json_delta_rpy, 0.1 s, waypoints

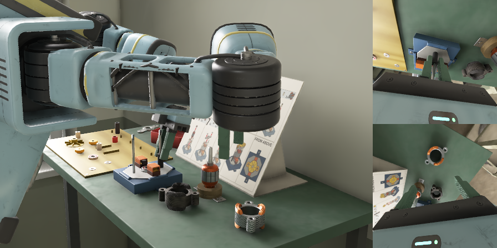R 414 -319 160, 0 0 -100, -87 -50 0, 94. L 438 -39 59, -31 2 -95, -9 -100 1, 15. Base. Camera -297 -1055 500, 60 75 -28, 78 -63 0

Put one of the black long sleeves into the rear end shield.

{"right": {"position": {"x": 0.2, "y": 0.1, "z": 0.4}, "rotation": {"roll": -0.2, "pitch": 0.0, "yaw": -0.7}}, "left": {"position": {"x": 0.1, "y": 0.0, "z": -1.4}, "rotation": {"roll": 0.2, "pitch": -0.4, "yaw": -0.4}, "grip": 0.22}, "base": {"forward": -0.3, "left": -0.4, "turn_left": 0.0}}
